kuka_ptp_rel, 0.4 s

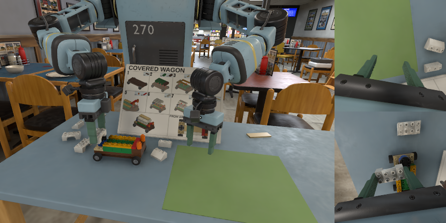R joints 83 22 -90 76 -109 77 -37, 519 -118 103, 0 0 -100, -100 -5 0, 62. L joints 89 33 -108 84 -102 63 -158, 490 201 67, 1 0 -100, -55 -83 0, 65. Torso joints 486. Base. Camera 1044 137 401, -92 -7 -37, -9 100 2

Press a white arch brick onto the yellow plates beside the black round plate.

R: PTP_REL {A1 -2.21, A2 0.51, A3 -1.11, A4 8.02, A5 -3.50, A6 0.43, A7 12.44}
R: GRIP(51.5)
